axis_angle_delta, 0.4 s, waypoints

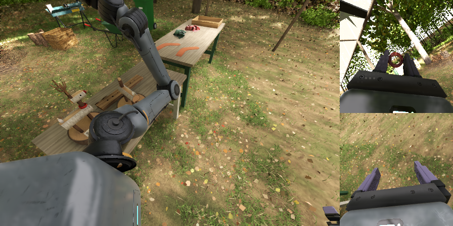R 732 -100 890, 75 16 -64, 10 -99 -13, 94. L -87 641 1461, -79 31 54, -14 75 -64, 40. Base. Head 80 52. Camera 173 74 1425, 11 61 -79, 98 -18 0

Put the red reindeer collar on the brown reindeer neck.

right position: 0.0 0.0 0.0
left position: -5.7 4.4 -13.0; rotation: -0.12 -0.92 -0.38 28.4; gripper: 3.1
